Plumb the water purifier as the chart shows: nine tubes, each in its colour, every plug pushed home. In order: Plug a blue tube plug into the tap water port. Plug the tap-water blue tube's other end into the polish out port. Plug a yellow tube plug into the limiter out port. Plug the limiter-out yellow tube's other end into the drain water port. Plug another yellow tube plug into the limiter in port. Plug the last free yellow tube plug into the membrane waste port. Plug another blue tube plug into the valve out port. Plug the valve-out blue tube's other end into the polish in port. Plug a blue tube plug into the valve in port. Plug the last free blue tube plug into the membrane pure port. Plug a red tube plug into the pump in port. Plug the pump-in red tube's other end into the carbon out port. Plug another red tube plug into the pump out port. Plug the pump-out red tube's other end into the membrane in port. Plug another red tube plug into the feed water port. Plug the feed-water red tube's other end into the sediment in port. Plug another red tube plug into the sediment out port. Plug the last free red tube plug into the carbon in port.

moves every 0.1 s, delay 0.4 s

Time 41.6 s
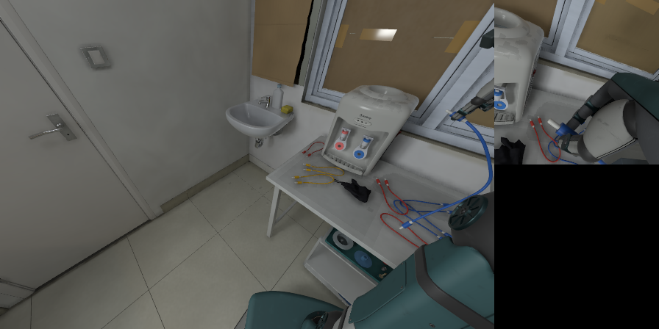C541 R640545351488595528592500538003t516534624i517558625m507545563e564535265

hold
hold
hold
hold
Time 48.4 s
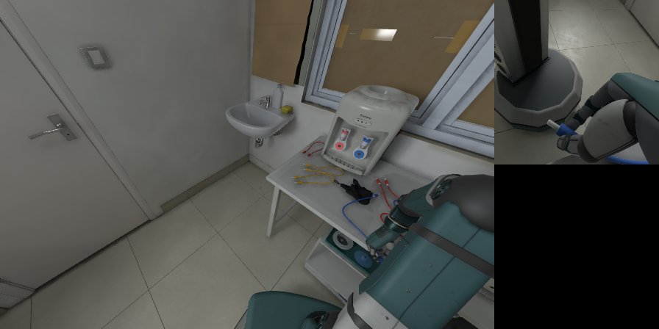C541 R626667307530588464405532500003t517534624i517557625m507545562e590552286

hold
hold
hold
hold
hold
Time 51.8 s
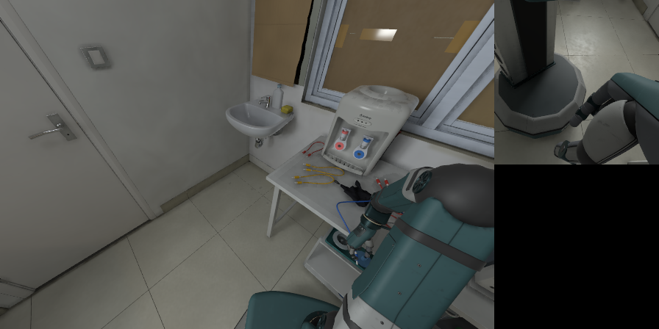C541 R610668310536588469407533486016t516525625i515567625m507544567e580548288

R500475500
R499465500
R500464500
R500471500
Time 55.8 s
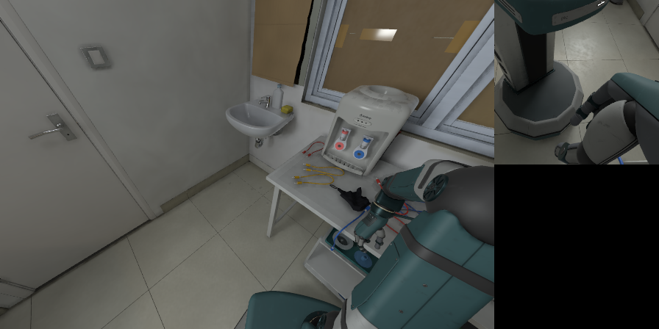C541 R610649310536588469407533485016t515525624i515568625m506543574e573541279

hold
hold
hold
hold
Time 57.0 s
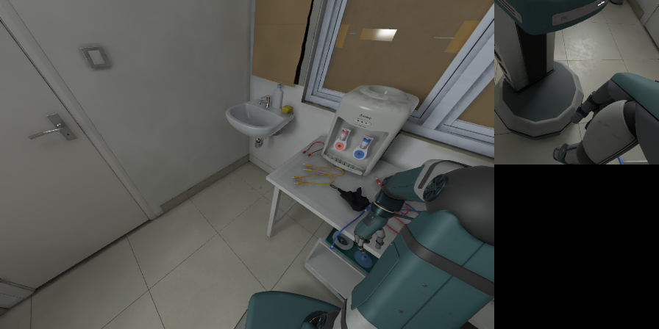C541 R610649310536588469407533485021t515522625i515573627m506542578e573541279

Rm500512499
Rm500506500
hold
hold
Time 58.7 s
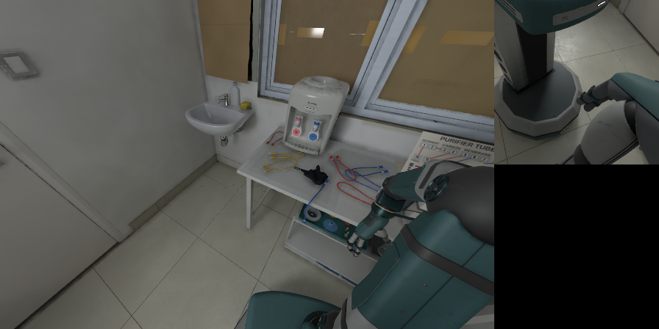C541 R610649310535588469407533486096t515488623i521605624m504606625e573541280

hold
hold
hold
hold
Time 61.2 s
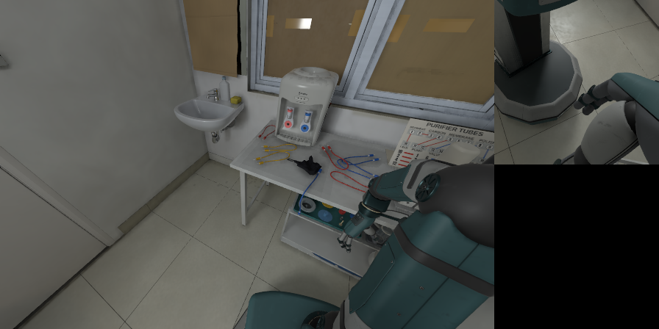C541 R604655316546586476411545490079t515502625i521594626m504596625e569540280

R472531530523505494500t500509500i500488500m500488500
R469530531524506496500t500502499i500497499m500499499
R468531532525506499500t501513497i500490498m500496499
R468530531525505501500t500503499i500496499
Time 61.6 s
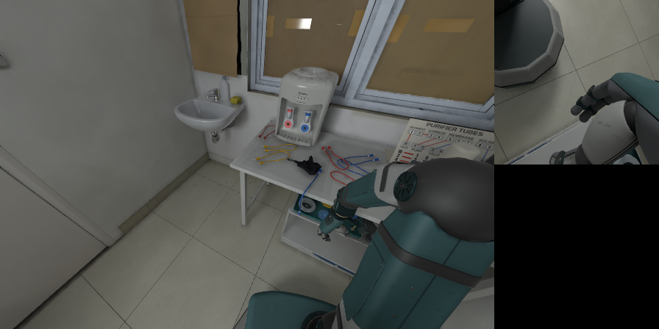C541 R592668330561579496421561509051t515516625i521581626m504582626e563540282

R470530533526505502500t501512497i500490498m500493499
R473530536529505504500t499496502i500501501m500498501
R478529537530504504500t500503500i500498500m500499500
R482527537530503504500t499493502i500504502m500501501
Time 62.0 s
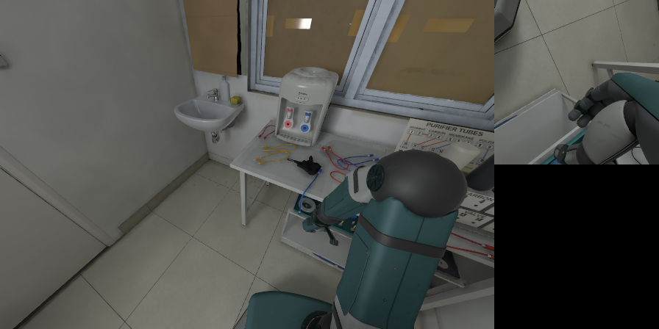C541 R582681343566573516427558537033t515525624i521571625m504574625e560544293

R487522532526502504500i500503501
R491516524520501503500
R494509513512500501500t500498500
hold
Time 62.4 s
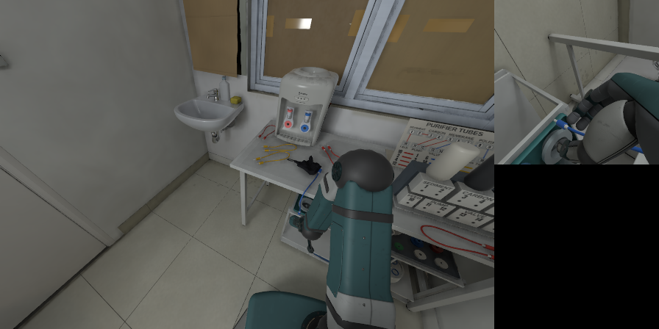C541 R572693359565565539429535561024t515529624i521566625m504569625e558559312

hold
hold
hold
R500500500
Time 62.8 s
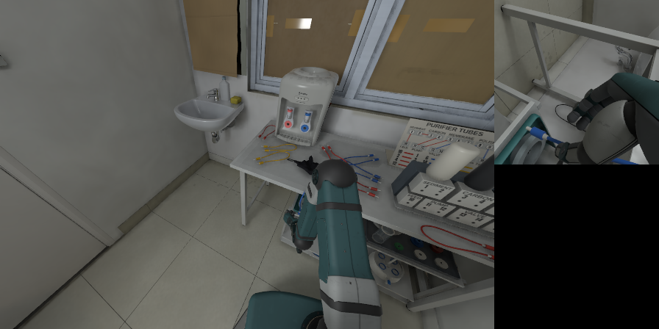C542 R568700370564554555429513570030t515525624i521569626m504570625e557576324

R502506504504500500500
R505518510510501499500
R509530517517502498500
R512539523523502497500
R514535524522503497500
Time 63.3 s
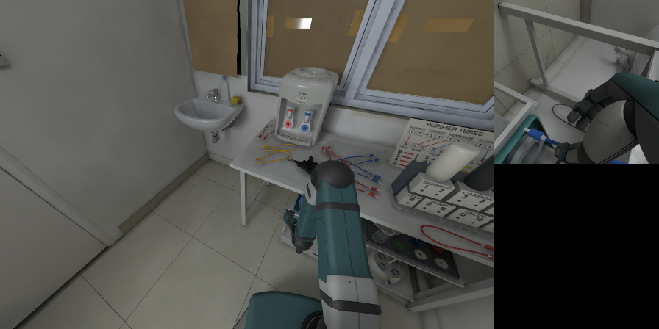C541 R568700370564553556429512570030t515525624i521569626m504570625e556577325

R516521522514503498500
R516507518507503499500
R512500513
R507499508500501500500
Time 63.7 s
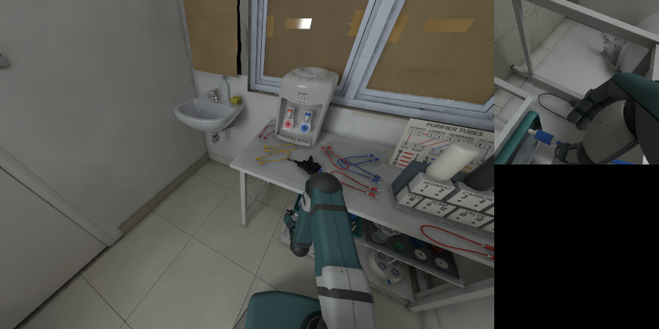C541 R572711378566538564431498572030t515524624i521569626m504570625e559599333

hold
hold
hold
hold
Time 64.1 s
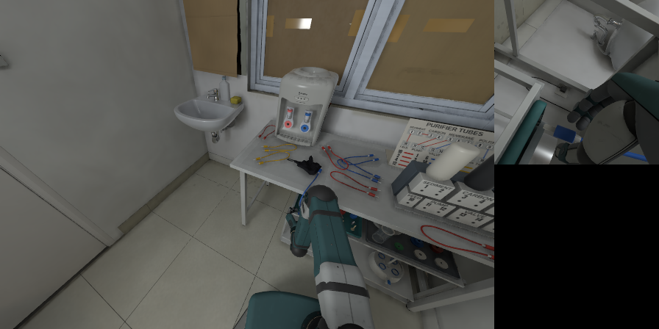C542 R578716385570528566434489574030t515524624i521569626m504570625e563612334

Rt500505500i500494500m500495500
R501499499
Rt500505500i500494500m500494500
R500500500t500504500i500494500m500494500
Rt500504500i500494500m500494500
Rt500504500i500493500m500494500
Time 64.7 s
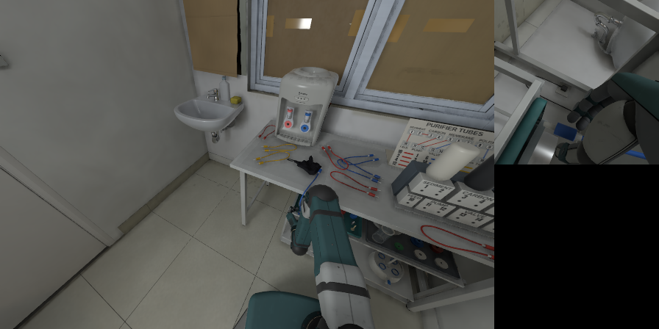C541 R579716386570528566434489574028t515525624i521568626m504568626e563611334

Rt500504500i500493500m500494500
Rt500499500i500499499m500494500
Rm500494500
Rt501506498i500494498m500499499
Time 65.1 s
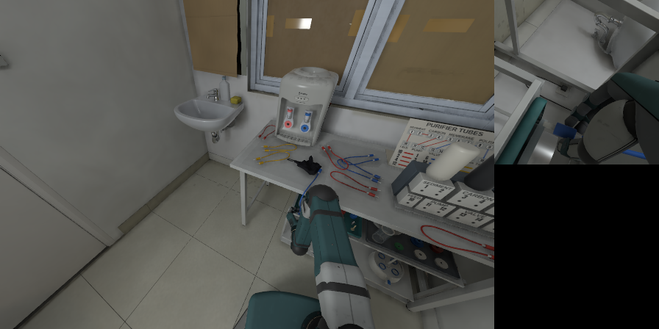C541 R579715386570528566434489574016t515531624i521561626m504562626e563611334

Rt501511497i500491498
Rt500509498i500492499
Rm500499499
Rt501508499
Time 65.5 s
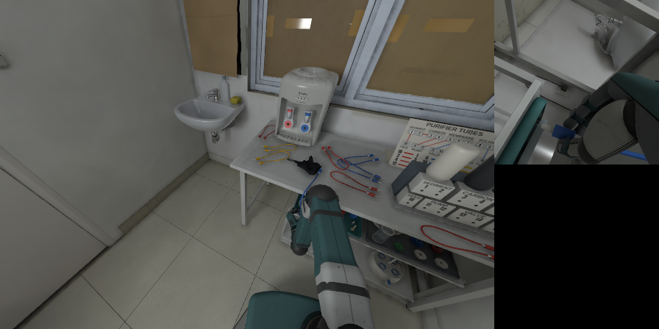C541 R579715386570528566434489574011t515530625i521558626m504554626e563611334

hold
hold
hold
R497494490499500502500t503509497i499492497
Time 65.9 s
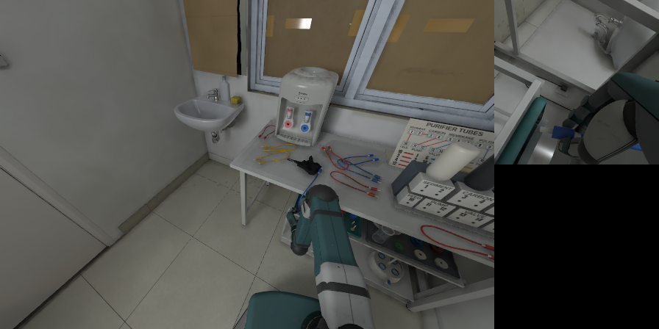C541 R579715386570528566434489574009t514532624i522556627m504556626e563611334

R493488480497500505500t503513496i499490496m501497499
R490480470496500508500
R489475465494501509500t502515496i499488496m500495498
R490468466492502511500t502517495i498487495
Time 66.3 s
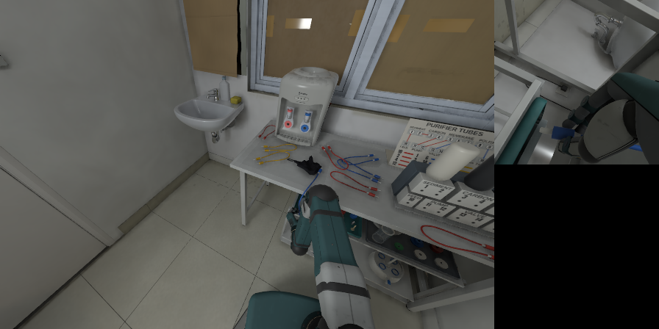C541 R579715386570528566434489574009t514532625i522556627m504555625e563611334

R493462470489503513500t502518494i498486494m500494497
R498455478485505514500
R502451485483507514500
R505449491482508514500i499486495
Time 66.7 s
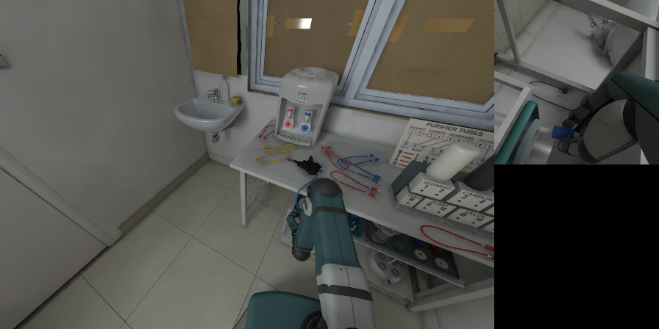C541 R575708374567539563436487576008t514532625i522556626m504555625e562600333

R506449496481509514500
R508448498480510514500
R509447500481512514500
R510447501482513513500
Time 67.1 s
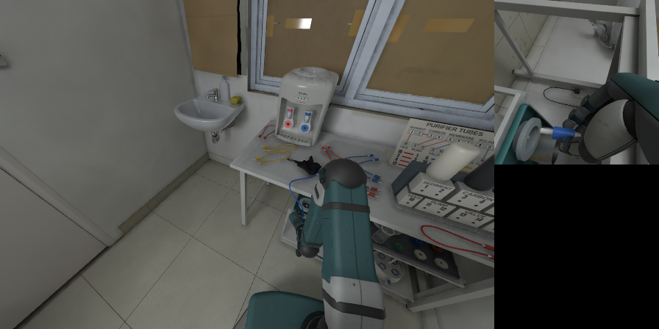C541 R573691364560563549443491582007t513533625i521555626m504554625e560569319

R511448501483513512500
R511448502485514512500
R512448502486515511500
R514449502488516510500
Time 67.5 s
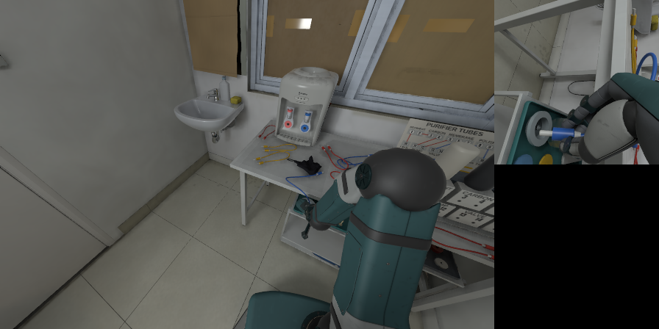C541 R575670361550584520457504590007t513533624i523555626m504554625e557542290

R515450502489517510500
R516450502491517509500
R516450502493517508500
R517450500495518507500
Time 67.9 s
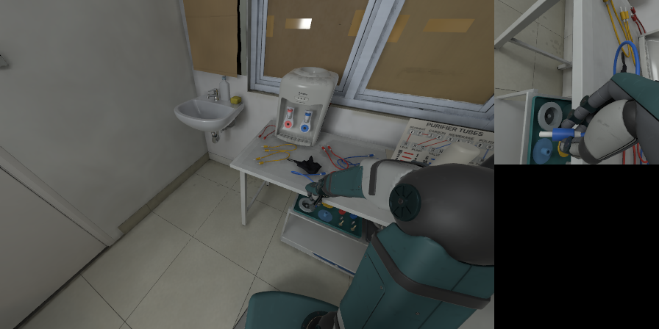C541 R579649360536593492473519594007t512533624i523555626m504554625e555536274

R519450499496519507500
R520451497498519506500
R520451496500519505500
R521451493502519504500
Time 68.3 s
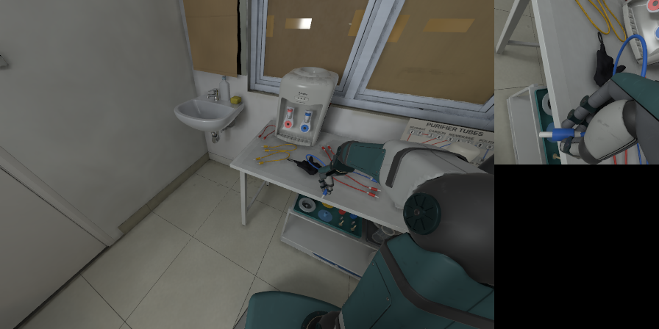C541 R584628360519594473494529596007t512533624i523555626m504554625e555535270

R522451491504519503500
R522451490506520503500
R523451489507520502500
R524451488508520502500
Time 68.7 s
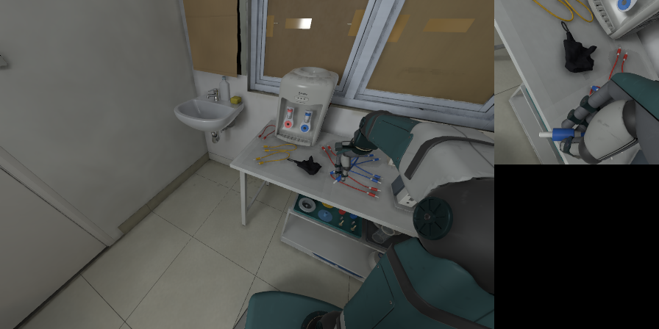C541 R590607359501594467518532593007t512533624i523555626m504555625e556534267

R523452487508519502500
R519460489507515501500
R515471492505511501500
R509485495503506500500
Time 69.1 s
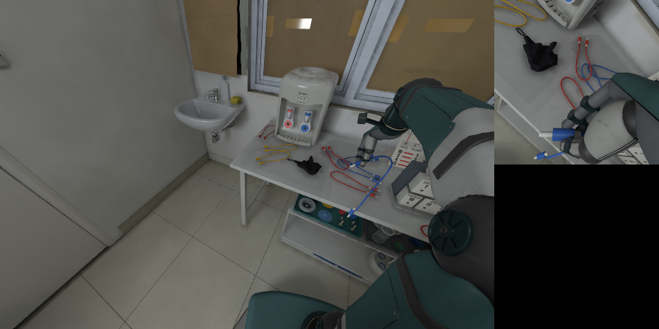C541 R599585356489597477544526586007t512533624i523555626m504555625e555533262

R504495498501502500500
hold
hold
hold
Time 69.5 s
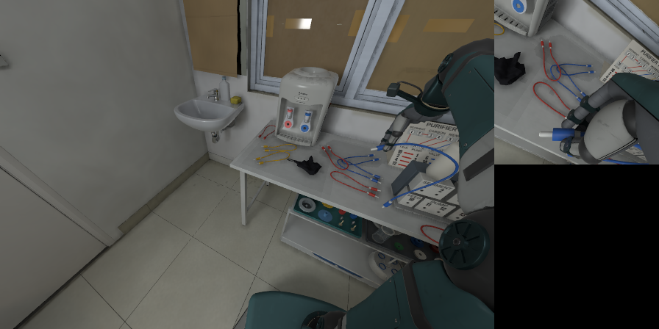C541 R606568352482598491562519576007t512533624i523555626m504555625e555533259

hold
hold
hold
hold
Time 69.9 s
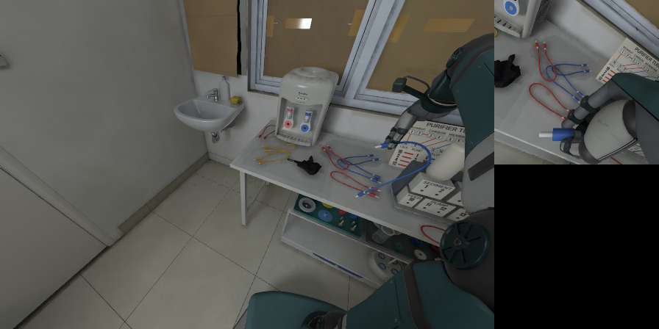C541 R607567351482598492564518575007t512533624i523555626m504555625e555533259

hold
hold
hold
hold
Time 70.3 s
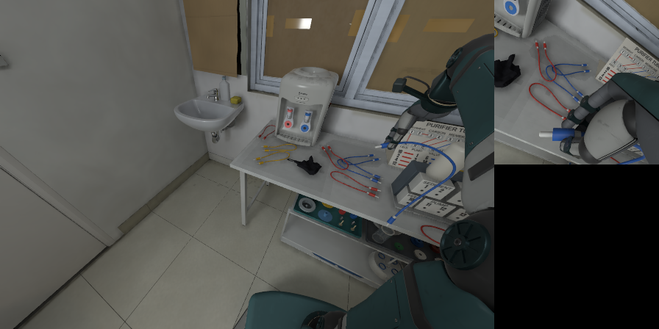C541 R607567351482598492564518575007t512533624i523555626m504555625e555533259

hold
hold
hold
hold
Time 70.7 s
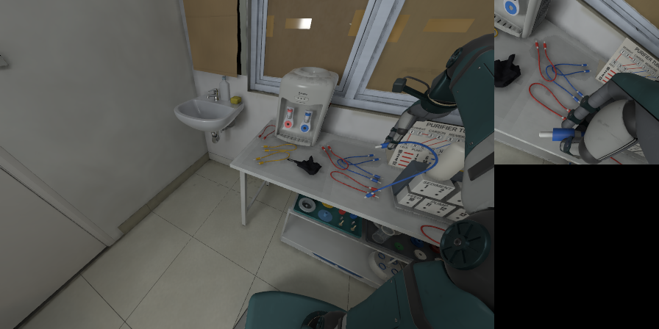C541 R607567351482598492564518575007t512533624i523555626m504555625e555533259

hold
hold
hold
hold
